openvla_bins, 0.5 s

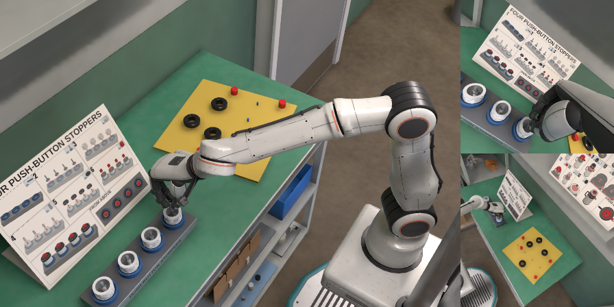R -159 130 1346, -4 66 75, -82 -45 35, 3, tips 21 55 177, 34 79 178, 9 79 179, -14 58 87, -30 57 79. Base. Camera 1201, 0 -67 -74

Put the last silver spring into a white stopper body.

128 135 135 128 128 128 0 128 128 128 128 128 128 128 128 128 128 128 128 128 128 128 128 128 128
